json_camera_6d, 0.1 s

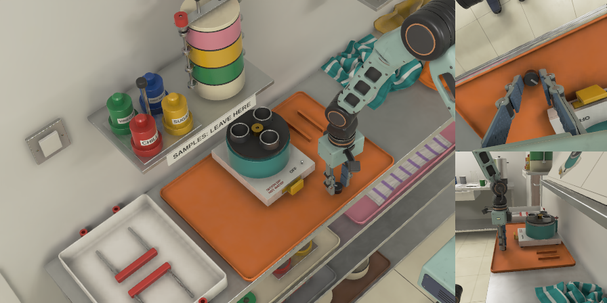R 282 80 1747, 8 63 78, -85 44 -27, 33. Base. Camera 1474, -7 -62 -78
{"arm": {"position": [0.282, 0.080, 1.747], "rotation": [0.517, 0.640, -0.569, -0.853, 0.444, -0.274], "gripper": 0.033}, "base": [0.000, 0.000, 0.000]}

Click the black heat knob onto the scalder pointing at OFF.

{"arm": {"position": [0.282, 0.080, 1.747], "rotation": [0.517, 0.640, -0.569, -0.853, 0.445, -0.275], "gripper": 0.019}, "base": [0.000, 0.000, 0.000]}
